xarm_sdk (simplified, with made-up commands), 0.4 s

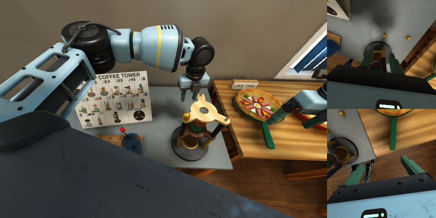R 480 -299 1044, 0 0 -100, 24 -97 0, 104. L 533 41 988, 0 0 -100, 49 -87 0, 44. Base. Head 20 52. Camera 156 27 1356, 59 21 -78, 35 -94 0
right.set_servo_cartesian([479.8, -299.3, 1044.0, 179.9, -0.1, 13.8])
right.set_gripper_position(804)
left.set_servo_cartesian([533.4, 41.2, 988.2, 179.8, 0.0, 29.1])
left.set_gripper_position(339)
base.move(0.0, 0.0, 0.0)
head.move(20.2, 51.6)

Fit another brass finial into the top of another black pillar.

right.set_servo_cartesian([483.2, -300.3, 1041.9, 180.1, 0.0, 13.7])
left.set_servo_cartesian([536.5, 40.1, 986.3, 180.0, 0.1, 29.1])
base.move(59.4, -10.2, -10.0)
head.move(20.1, 51.6)
